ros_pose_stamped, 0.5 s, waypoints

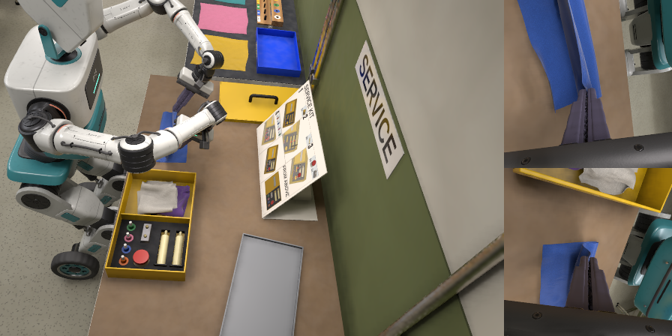R 392 -102 62, -54 13 -83, -84 -6 54, 2. L 394 106 62, -49 -5 -87, -87 6 49, 2. Base. Camera 494 -1046 1131, 13 63 -77, 99 -4 13
right_pose: {position: {x: 0.3919, y: -0.1019, z: 0.0618}, orientation: {x: 0.683, y: -0.671, z: -0.249, w: 0.148}}
right_gripper: {position: 0.0018}
left_pose: {position: {x: 0.3940, y: 0.1063, z: 0.0623}, orientation: {x: 0.669, y: -0.699, z: -0.157, w: 0.200}}
left_gripper: {position: 0.0018}
base: {forward: 0.0000, left: 0.0000, turn_left: 0.000}

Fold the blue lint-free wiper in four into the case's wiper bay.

right_pose: {position: {x: 0.4142, y: -0.1010, z: 0.0290}, orientation: {x: 0.671, y: -0.657, z: -0.287, w: 0.189}}
right_gripper: {position: 0.0000}
left_pose: {position: {x: 0.4151, y: 0.1075, z: 0.0289}, orientation: {x: 0.657, y: -0.689, z: -0.195, w: 0.235}}
left_gripper: {position: 0.0000}
